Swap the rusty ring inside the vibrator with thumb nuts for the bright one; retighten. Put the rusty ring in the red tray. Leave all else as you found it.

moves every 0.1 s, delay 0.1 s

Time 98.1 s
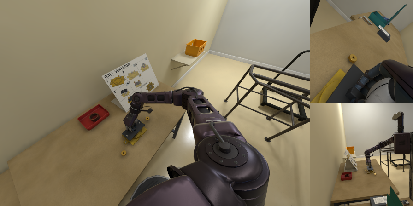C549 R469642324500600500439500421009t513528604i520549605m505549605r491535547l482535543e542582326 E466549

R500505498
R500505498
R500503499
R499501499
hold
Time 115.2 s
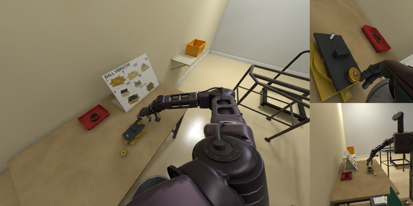C549 R486644339500600500401500517046t513511605i519571605m505568605r492533555l482533550e568576319 E466549

R505500485
R500500479
R493500476
R488500476i501503500e496504501
R484502479i501503501m501503501
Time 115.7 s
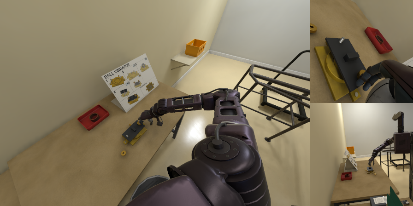C549 R487644331499600500402499518039t513511605i520564605m503560603r492533555l482533550e571576317 E466549

R482502485i500503500m503509502
R483503496m502514503
R485503505m502515504
R492502516i500501500m501513503
R499501522m500508501
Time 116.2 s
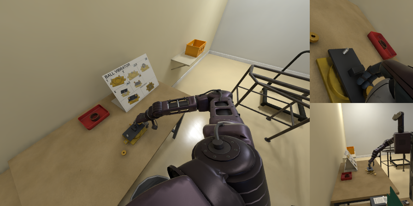C549 R481644329500600500401500517047t513511605i520567605m507573607r492533555l482533550e567578319 E466549

R506500524
R510499522m499498499
R514500518i498495500m499494499
R516500510i497489500m499493499
R515501500i498487500
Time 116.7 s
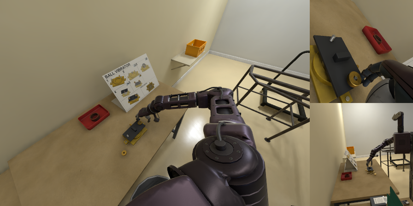C549 R485644338500600500401500517051t513511605i520576605m506572606r492533555l482533550e567576320 E466549

R512500492i500489500
R505499484i500496500
R499499479i501502500m500499500
R493500476i501504500
R488500475500500500500i501506500
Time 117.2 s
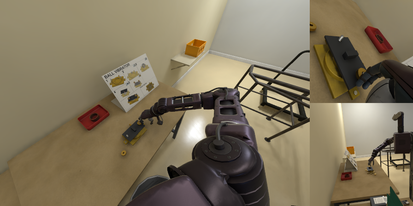C549 R488644333500600501402500518041t513511605i520564605m503565605r492533555l482533550e571575317 E466549

R484501477m501503501
R481502484i500502500m503510502
R483503495m502512503
R486503505i500499500m502512502
R486501516m500503500
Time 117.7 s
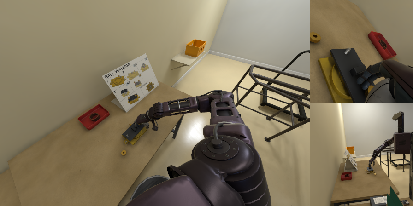C549 R482644327500600500401500517045t513511605i520568605m506569606r492533555l482533550e568579318 E466549

R484499523t500503499i500497500m499496499
R487498518t500506499m499496499l501500499
R494498508500498500500t500502500m500497500l501500500e493496505
R500499501500485499500t500505500i500497500m500498500e494487508
R501499500501470499500t500499500i500499500
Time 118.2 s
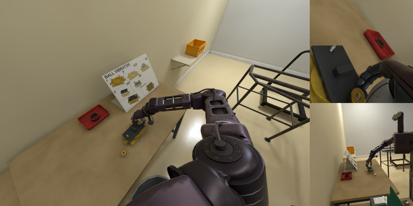C549 R477644334501600500400501510039t513515604i520565605m505567605r492533555l482533550e561577322 E466549

R500500500501459500500t500499500
R499500500500454500500i500501500m500499500
R498499499499450501500
R498498498499449501500
R499499497500449500500e461503508
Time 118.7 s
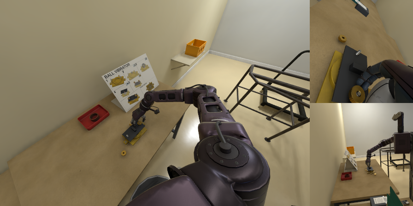C549 R477644335500600500417500444038t513514604i520565605m505565605r492533555l482533550e553577325 E466549

R499499498500450500500e456496509
R499499499500459500500e462492508
R499499499500478500500
R501500499501493499500
hold
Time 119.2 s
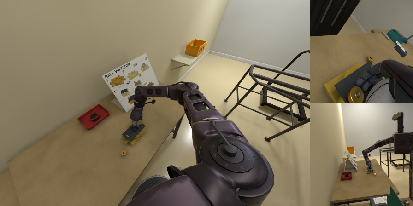C549 R477644334499600499466499406038t513514604i520565605m505565605r492533555l482533550e537576329 E466549

Rt500505500i500495500m500495500
hold
Ri500495500m500495500
Rt500504500i500495500m500495500
Rt500504500i500495500m500495500
